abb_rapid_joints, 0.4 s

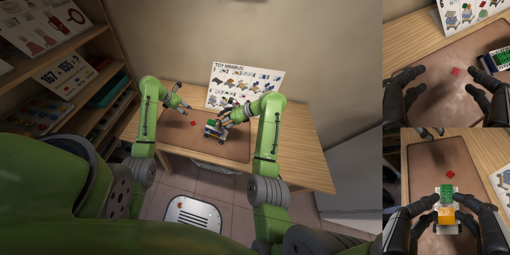R joints -3 -10 78 49 84 -128 73, 540 -20 161, 12 62 -78, 98 -20 0, 20, tips 19 -18 146, 18 18 147, -18 21 148, -18 -22 148. L joints 12 -28 95 51 59 -110 89, 574 199 173, 49 -30 -82, -52 -86 0, 72, tips 18 44 147, 18 -44 147, -18 -44 146, -18 44 147. Torso joints 661. Base. Head 15 56. Camera 102 19 697, 54 15 -83, 26 -96 0
T_ROB_R: MoveAbsJ [-3.0,-10.4,78.2,48.9,84.2,-127.9,73.5], vmax, fine, tool0;
T_ROB_R: g_MoveTo 20.5;
T_ROB_R: Set_thumb [18.6,-18.1,146.2];
T_ROB_R: Set_index [18.4,18.4,146.8];
T_ROB_R: Set_middle [-18.4,21.4,147.6];
T_ROB_R: Set_ring [-18.4,-21.8,147.6];
T_ROB_L: MoveAbsJ [11.6,-28.2,95.1,51.4,58.8,-110.3,88.8], vmax, fine, tool0;
T_ROB_L: g_MoveTo 72.0;
T_ROB_L: Set_thumb [18.4,44.1,146.8];
T_ROB_L: Set_index [18.4,-43.9,146.9];
T_ROB_L: Set_middle [-18.4,-43.9,146.4];
T_ROB_L: Set_ring [-18.4,43.8,146.7];
Set_torso [661.4];
Set_base [0.0,0.0,0.0];
Set_head [15.2,55.6];

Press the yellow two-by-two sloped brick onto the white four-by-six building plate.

T_ROB_R: MoveAbsJ [-2.9,-10.6,77.5,49.3,83.5,-127.1,72.6], vmax, fine, tool0;
T_ROB_R: g_MoveTo 20.8;
T_ROB_R: Set_thumb [18.6,-18.2,146.2];
T_ROB_R: Set_index [18.4,18.7,146.9];
T_ROB_R: Set_middle [-18.4,9.3,143.5];
T_ROB_R: Set_ring [-18.4,-9.2,143.4];
T_ROB_L: MoveAbsJ [11.6,-28.2,95.0,51.3,58.8,-110.3,88.8], vmax, fine, tool0;
T_ROB_L: g_MoveTo 72.3;
T_ROB_L: Set_thumb [18.4,44.3,146.8];
T_ROB_L: Set_index [18.4,-44.2,146.9];
T_ROB_L: Set_ring [-18.4,43.9,146.9];
Set_base [0.1,0.0,0.0];
